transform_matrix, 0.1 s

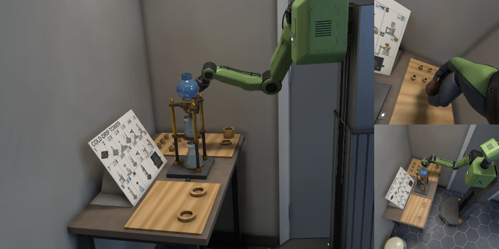R 555 -322 206, 0 0 -100, 86 -52 0, 41, tips 15 18 124, 24 73 125, 6 74 125, -10 42 56. Base. Camera 390 1552 780, 10 -94 -32, -99 -8 -8
matrix: 0.518 0.855 -0.003 0.555 0.855 -0.518 0.003 -0.322 0.001 -0.004 -1.000 0.206; gripper: 0.041; thumb: 0.015 0.018 0.124; index: 0.024 0.073 0.125; middle: 0.006 0.074 0.125; ring: -0.010 0.042 0.056
base: 0.000 0.000 0.000

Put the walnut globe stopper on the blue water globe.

matrix: 0.514 0.858 0.000 0.555 0.858 -0.514 0.001 -0.317 0.001 0.000 -1.000 0.215; gripper: 0.026; thumb: 0.016 0.033 0.122; index: 0.023 0.066 0.124; middle: 0.006 0.067 0.123
